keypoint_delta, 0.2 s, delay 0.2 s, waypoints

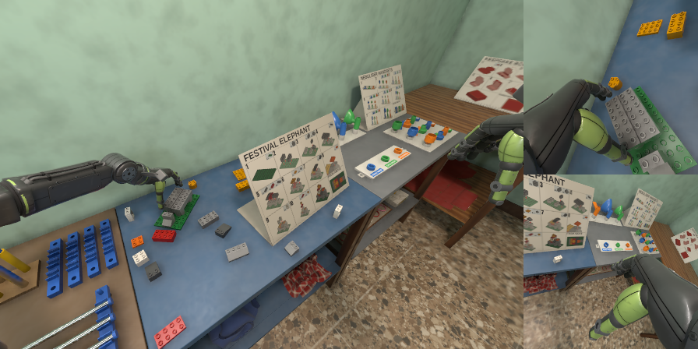R 375 241 287, 0 100 -1, 16 1 99, 96, tips 15 -12 123, 21 106 124, 4 106 125, -13 107 122, -28 104 102. L -320 535 524, 4 100 0, -22 1 -98, 96, tips 14 12 123, 23 -101 125, 6 -104 126, -10 -43 56, -22 -42 51. Base. Camera 597, 0 65 76, 100 0 0

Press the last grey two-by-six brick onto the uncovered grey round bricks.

R500500499500500501501499501 L500492499501501506499500497t500501500i500497500m500498500r500501504l501503503 B500501500
